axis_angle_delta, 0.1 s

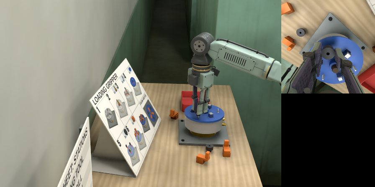R 606 331 998, 0 0 -100, 84 -55 0, 26. Base. Camera 291 1678 1656, 34 -85 -40, -93 -38 0

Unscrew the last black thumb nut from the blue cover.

position: 0.0 -0.1 1.6; rotation: 0.24 0.04 -0.97 0.1; gripper: 1.7
base: 0.0 0.0 0.0
